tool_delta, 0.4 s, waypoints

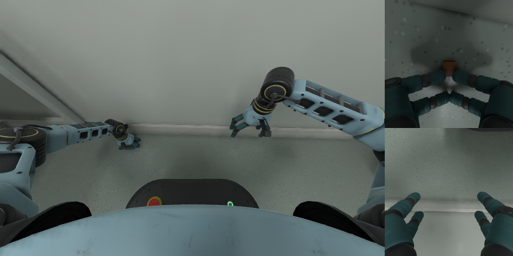R 215 434 267, 0 100 0, -100 0 0, 92, tips 19 -54 131, 19 54 131, -19 54 131, -19 -54 131. L -371 730 333, 0 100 0, 99 0 14, 7, tips 18 12 108, 19 -12 108, -19 -5 109, -19 7 109. Base. Head 0 57. Camera 725, 0 84 54, 100 0 0

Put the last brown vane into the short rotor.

R500500500500500500501t500500500i500500500m500500500r500500500 L500500496500500500493t500496498i500506497m500506496r500494496 E500500
